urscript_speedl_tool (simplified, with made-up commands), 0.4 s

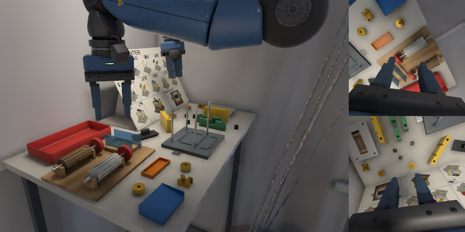R 7 150 892, 11 99 -8, -58 0 -81, 35. L -132 164 472, 0 100 -1, -95 0 -31, 50. Base. Camera 326, 1 34 94, 100 -2 0

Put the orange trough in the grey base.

right: speedl(in_tool([0.100, 0.050, 0.203, -0.04, 0.27, 0.21]), a=5)
right: rq_move(165)
left: speedl(in_tool([0.006, -0.147, 0.162, -0.01, -0.01, 1.36]), a=5)
left: rq_move(119)
set_base([0.000, 0.000, 0.000])
